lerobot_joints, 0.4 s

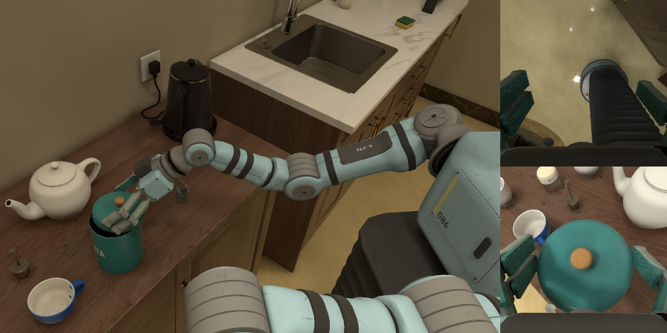R joints 54 8 61 12 -66 4, 691 -260 1010, 75 5 -66, -7 -99 -15, 110. L joints 102 0 12 0 -114 0, 552 212 1168, 0 0 -100, 0 -100 0, 120. Torso joints 372. Camera 600 368 1704, -22 -71 -67, -98 18 12
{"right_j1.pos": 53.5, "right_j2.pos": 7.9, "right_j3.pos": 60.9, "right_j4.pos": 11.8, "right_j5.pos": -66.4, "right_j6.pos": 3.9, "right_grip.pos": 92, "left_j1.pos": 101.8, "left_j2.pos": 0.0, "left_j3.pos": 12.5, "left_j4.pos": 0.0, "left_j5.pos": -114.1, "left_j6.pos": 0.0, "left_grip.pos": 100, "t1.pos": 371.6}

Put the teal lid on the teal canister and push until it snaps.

{"right_j1.pos": 55.9, "right_j2.pos": 6.3, "right_j3.pos": 54.2, "right_j4.pos": 10.2, "right_j5.pos": -61.9, "right_j6.pos": 3.5, "right_grip.pos": 84, "left_j1.pos": 101.7, "left_j2.pos": 0.0, "left_j3.pos": 12.4, "left_j4.pos": 0.0, "left_j5.pos": -114.1, "left_j6.pos": 0.0, "left_grip.pos": 100, "t1.pos": 371.6}
